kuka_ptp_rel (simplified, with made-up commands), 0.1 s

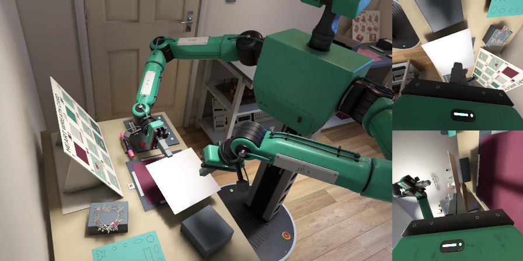R joints 56 63 -82 103 -18 39 -14, 539 -180 969, 13 97 -22, -2 -22 -98, 1. L joints 98 33 -99 104 102 -56 125, 574 11 1071, 6 -47 -88, 83 -47 31, 0. Torso joints 691. Base. Camera 1045 343 1666, -61 -50 -62, -71 69 14

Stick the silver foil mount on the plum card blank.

R: PTP_REL {A1 -1.86, A2 2.68, A3 0.51, A4 -0.49, A5 2.60, A6 1.52, A7 -3.19}
R: GRIP(0.3)
L: PTP_REL {A1 -0.28, A2 -4.49, A3 -1.95, A4 -2.79, A5 -0.81, A6 -1.47, A7 3.68}
L: GRIP(0.1)
SET_torso({t1 1.3})
